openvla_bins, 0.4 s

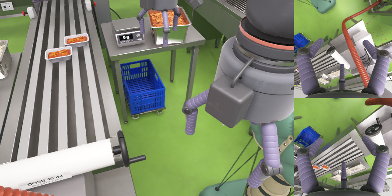R 41 -182 643, 2 73 69, 17 67 -72, 102. L 117 63 300, 3 72 69, 17 68 -71, 102. Camera 1641, -3 -72 -69

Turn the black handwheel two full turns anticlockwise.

132 169 133 97 113 158 255 128 127 128 128 128 128 255
